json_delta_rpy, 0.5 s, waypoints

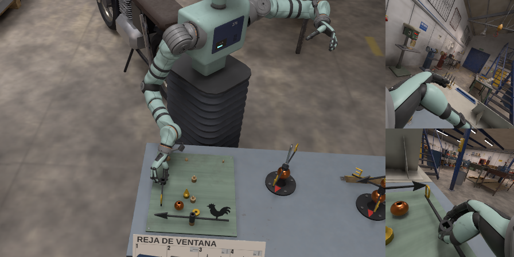R 254 -523 802, 49 -8 -87, -17 -99 0, 22, tips 12 22 104, 20 56 106, 5 57 105. L 452 118 1322, 13 -94 -31, -99 -13 -3, 81, tips 13 10 103, 18 -89 104, 3 -89 105. Base. Camera 1112 -1195 2124, -52 51 -68, 67 74 4

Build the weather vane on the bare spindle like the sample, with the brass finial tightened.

{"right": {"position": {"x": 54.0, "y": 69.0, "z": 74.3}, "rotation": {"roll": 0.0, "pitch": 0.2, "yaw": 11.6}, "grip": 0.09, "thumb": {"thumb_x": 1.7, "thumb_y": 15.4, "thumb_z": -4.0}, "index": {"index_x": -1.4, "index_y": -8.0, "index_z": -2.3}, "middle": {"middle_x": -0.6, "middle_y": -6.0, "middle_z": -1.7}}, "left": {"position": {"x": -0.4, "y": 0.6, "z": 0.1}, "rotation": {"roll": 0.0, "pitch": -0.1, "yaw": 0.0}}, "base": {"forward": 0.1, "left": 0.0, "turn_left": 0.0}}
